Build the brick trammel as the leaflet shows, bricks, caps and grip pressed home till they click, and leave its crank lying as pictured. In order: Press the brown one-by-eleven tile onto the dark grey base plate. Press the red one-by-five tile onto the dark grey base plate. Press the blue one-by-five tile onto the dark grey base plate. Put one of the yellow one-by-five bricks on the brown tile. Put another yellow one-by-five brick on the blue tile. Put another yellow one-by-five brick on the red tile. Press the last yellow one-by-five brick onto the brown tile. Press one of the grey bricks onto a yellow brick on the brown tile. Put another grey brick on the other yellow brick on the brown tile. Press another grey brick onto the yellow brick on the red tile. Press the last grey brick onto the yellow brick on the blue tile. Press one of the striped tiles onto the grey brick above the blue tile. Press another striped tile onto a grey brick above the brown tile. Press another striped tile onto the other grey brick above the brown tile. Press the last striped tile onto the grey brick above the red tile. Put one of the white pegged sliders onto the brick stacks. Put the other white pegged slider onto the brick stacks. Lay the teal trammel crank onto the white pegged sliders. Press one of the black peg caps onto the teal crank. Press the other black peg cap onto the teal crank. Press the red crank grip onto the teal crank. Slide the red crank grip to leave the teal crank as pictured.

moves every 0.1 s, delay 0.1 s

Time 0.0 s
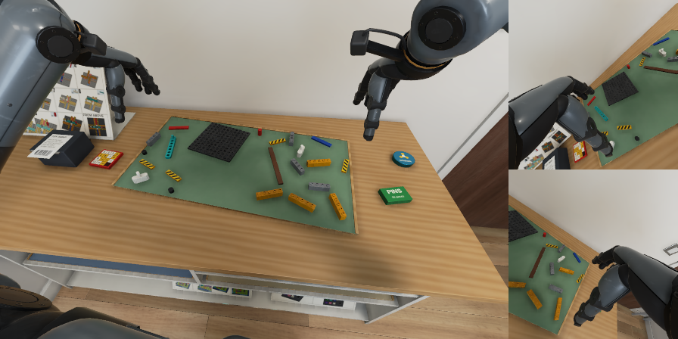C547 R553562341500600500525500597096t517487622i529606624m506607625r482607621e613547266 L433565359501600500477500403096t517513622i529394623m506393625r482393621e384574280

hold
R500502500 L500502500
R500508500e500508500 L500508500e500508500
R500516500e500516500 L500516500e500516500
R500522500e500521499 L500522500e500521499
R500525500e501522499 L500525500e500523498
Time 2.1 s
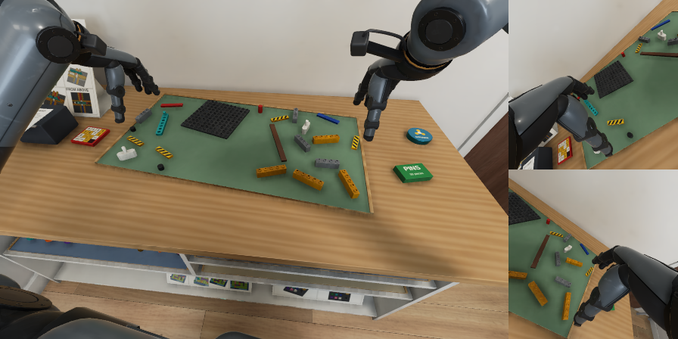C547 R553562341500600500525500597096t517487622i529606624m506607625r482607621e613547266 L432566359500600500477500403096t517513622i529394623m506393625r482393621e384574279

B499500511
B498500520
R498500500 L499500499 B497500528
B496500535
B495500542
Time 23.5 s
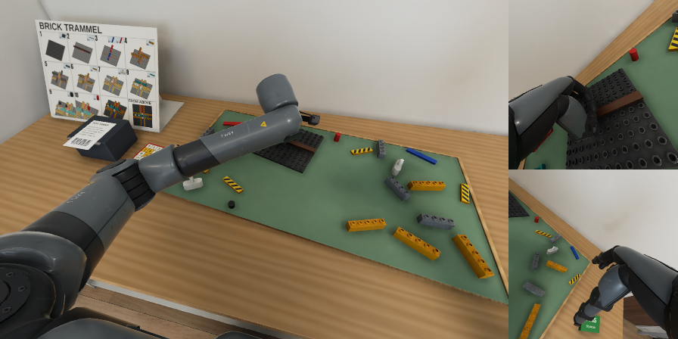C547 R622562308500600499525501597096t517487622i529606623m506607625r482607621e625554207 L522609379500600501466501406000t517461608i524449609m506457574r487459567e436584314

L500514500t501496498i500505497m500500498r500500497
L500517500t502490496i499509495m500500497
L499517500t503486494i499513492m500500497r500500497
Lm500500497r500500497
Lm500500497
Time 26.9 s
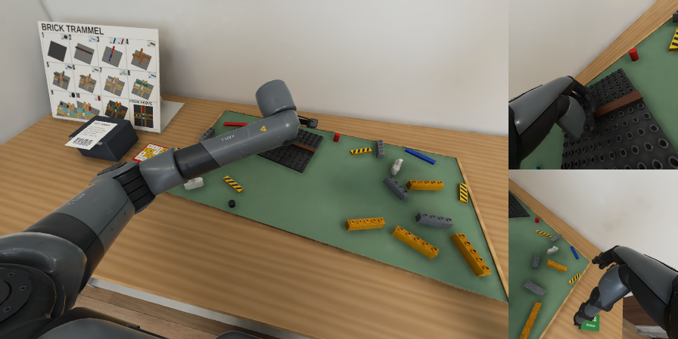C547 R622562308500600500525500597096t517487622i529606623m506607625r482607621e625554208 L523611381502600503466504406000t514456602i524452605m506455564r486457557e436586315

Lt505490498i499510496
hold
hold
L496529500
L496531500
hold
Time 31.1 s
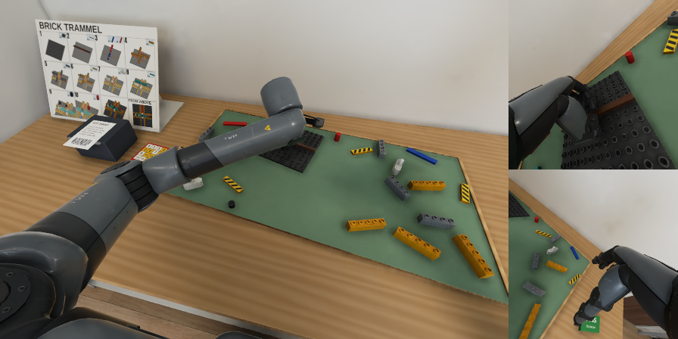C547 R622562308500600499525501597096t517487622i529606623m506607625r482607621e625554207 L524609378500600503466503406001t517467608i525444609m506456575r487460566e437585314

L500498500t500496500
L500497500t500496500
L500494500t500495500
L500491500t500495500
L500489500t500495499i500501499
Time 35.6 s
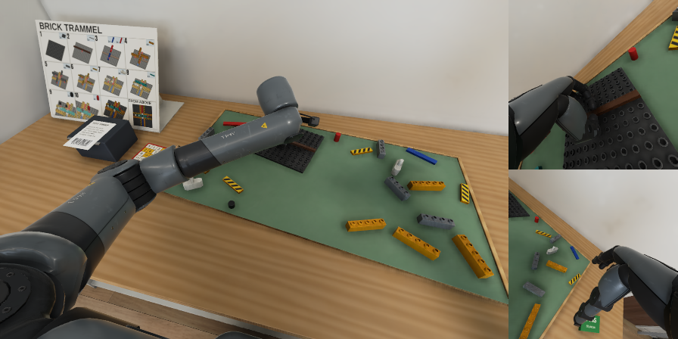C547 R622562308500600499525501597096t517487622i529606623m506607625r482607621e625554207 L523610379500600501466501406001t517467608i525443609m506456575r487460567e436585314

Lt500496500i500505500
L500499500t500501500i499505500
L500498500t500499499i500501499m500500499r500500499
Lm500500497r500500497
Lt501496499i500501499
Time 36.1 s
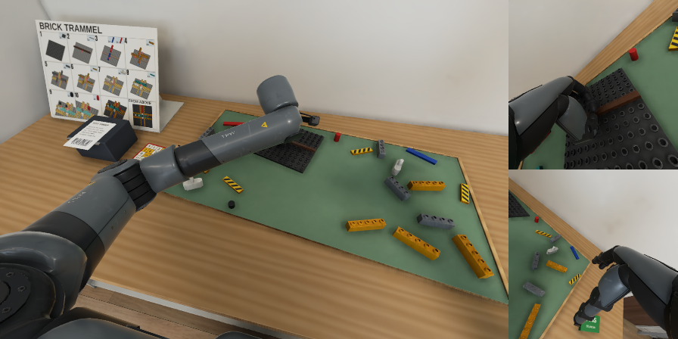C547 R622562308500600499525501597096t517487622i529606623m506607625r482607621e625554207 L523610379500600501466501406000t517465607i524448608m506456574r487460566e436584314

Lm500500497r500500497
Lm500500497r500500497
hold
Li500501500m500500498r500499498
L500499500i500499500
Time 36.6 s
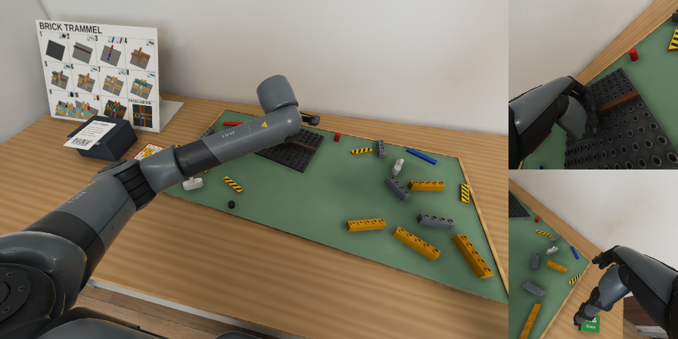C547 R622562308500600499525501597096t517487622i529606623m506607625r482607621e625554207 L523610379500600501466501406000t518463607i524449608m506456570r487459562e436584314

Lt500503500i501494501m500500502r500500502
L500498500t499508500i501488501m500500505r500501505
Lt499509501i501487501m500500505
hold
L501500501500499500500
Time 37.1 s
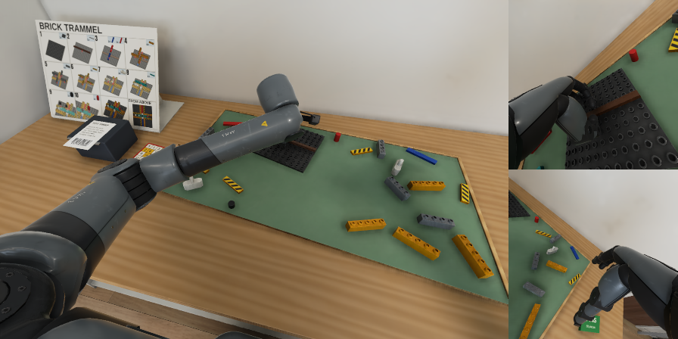C547 R622562308500600499525501597096t517487622i529606623m506607625r482607621e625554207 L523609379500600501466501406007t517470607i525438609m506456574r487460566e436584314

L501501501i500499500m500500501r500500501
L500503500
L500503500
L500502500
L500502500
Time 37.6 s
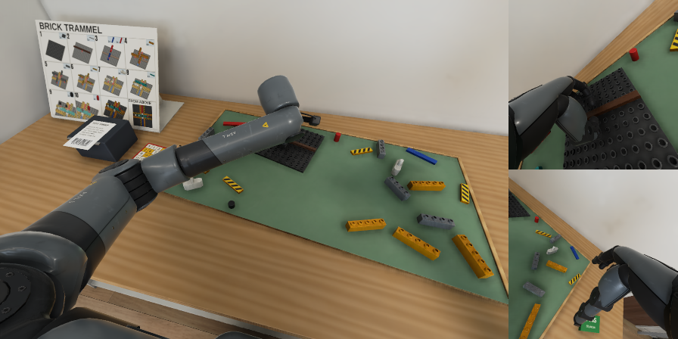C547 R622562308500600499525501597096t517487622i529606623m506607625r482607621e625554207 L523610379500600501467501406010t517472608i526435609m506456575r487460567e437584314

hold
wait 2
Lt501495500i500505500
hold
Li499505500
Li499505500
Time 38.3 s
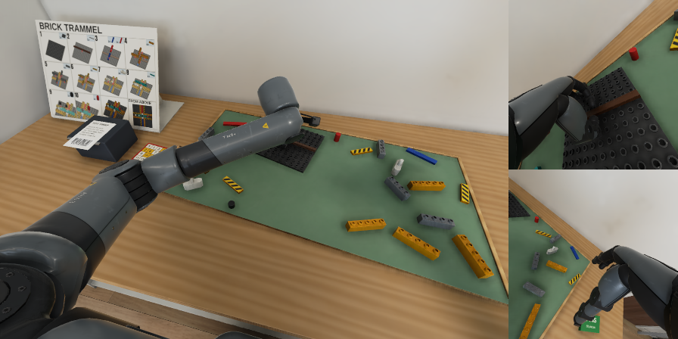C547 R622562308500600499525501597096t517487622i529606623m506607625r482607621e625554207 L523610379500600501467501406005t517469608i525439609m506456575r487460567e437585314

Li500505500
Lt500498500i500505500
Lt500503500i500505500
Lt500503499i500505500
Lt500498498i500501499
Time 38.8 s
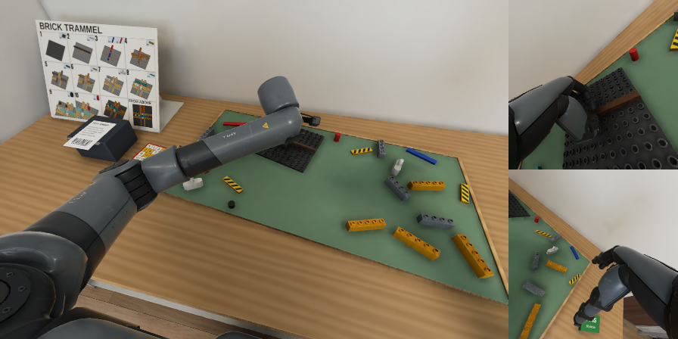C547 R622562308500600499525501597096t517487622i529606623m506607625r482607621e625554207 L523610380500600501467501406000t517467608i525445609m506456575r487460567e437585314

Lt500495499i500501499m500500498r500500498
Lm500500497r500500497
Lt500496499
Lm500500497r500500497
Lt500497499i500501500m500500497
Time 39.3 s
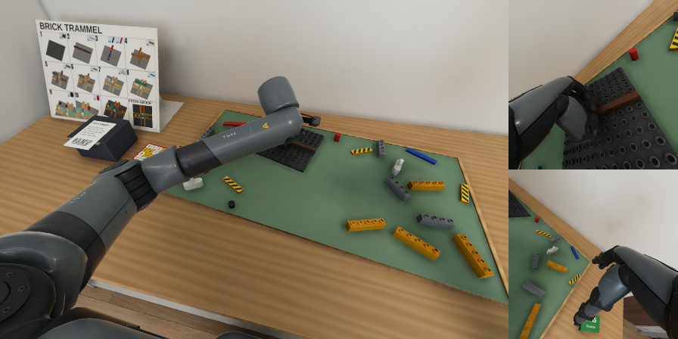C547 R622562308500600499525501597096t517487622i529606623m506607625r482607621e625554207 L523610379500600501467501406000t517466608i524447608m506456572r487460564e437585314

Lt500499499i500498500m500500499r500500499
L500500500t500502500i500493501m500500502r500500502
Lt500504500i501490501m500500505r500500504
L500499500t500505501
L500497500t500503500
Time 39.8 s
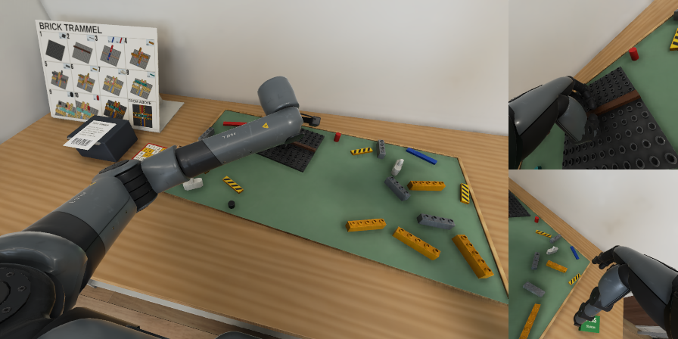C547 R622562308500600499525501597096t517487622i529606623m506607625r482607621e625554207 L523610379500600501467501406005t517469607i525439609m506456574r487460566e437585314

L499496500i500498500
L499497500
L500497501
L500498501
hold
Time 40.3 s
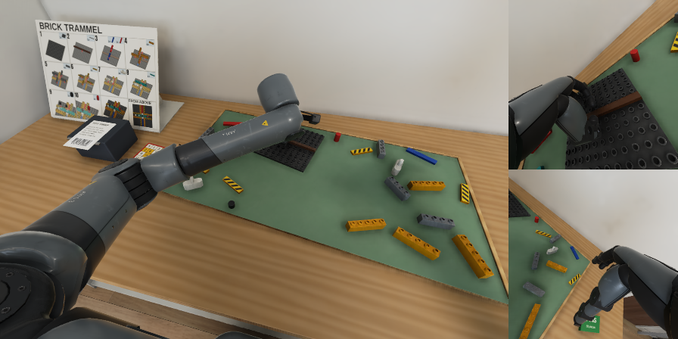C547 R622562308500600499525501597096t517487622i529606623m506607625r482607621e625554207 L523609380500600501467501406007t517470607i525437609m506456575r487460566e437584314

hold
Lt500495500i499505500
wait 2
Lt500497500i499505500
Li499505500
Lt500498500i499505500
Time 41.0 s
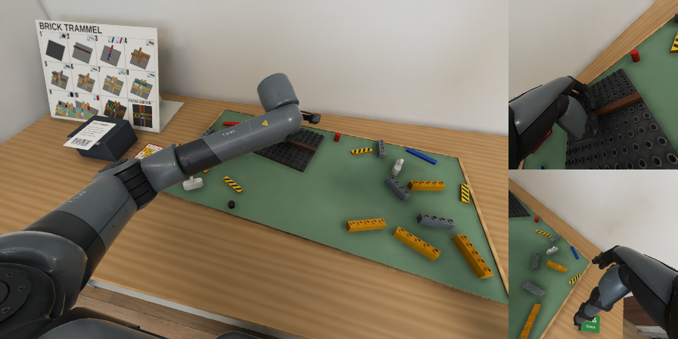C547 R622562308500600499525501597096t517487622i529606623m506607625r482607621e625554207 L523609380500600501467501406000t517465607i525442609m506456575r487460566e437584314

Lt500497500i499505500
Lt500496500
L499504500t500496500
L499510500t500496500
L498516500t501500500i500502499
